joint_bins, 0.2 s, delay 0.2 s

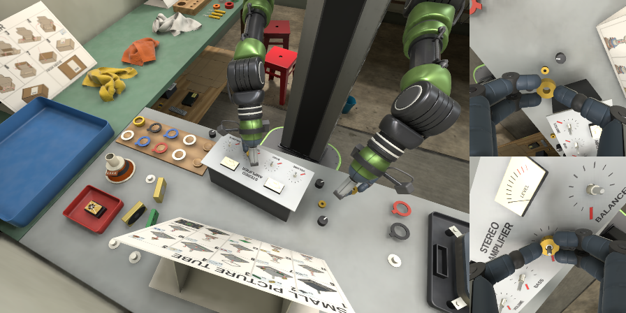R joints -23 1 79 16 -42 155, 483 -21 120, -1 0 -100, -77 -64 0, 12, tips 0 -15 129, 12 14 130, -12 14 130. L joints 10 -7 95 26 -56 137, 479 253 166, 0 0 -100, 91 -42 0, 13, tips 0 15 129, 12 -16 130, -12 -14 130. Torso joints 834. Base. Camera 853 185 703, -48 -34 -81, -54 84 -4

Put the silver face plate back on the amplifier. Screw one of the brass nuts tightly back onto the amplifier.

130 128 128 139 125 112 22 128 124 130 128 132 130 128 132 129 128 128 128 128 128 128 0 128 128 128 128 128 128 128 128 128 128 128 128 128
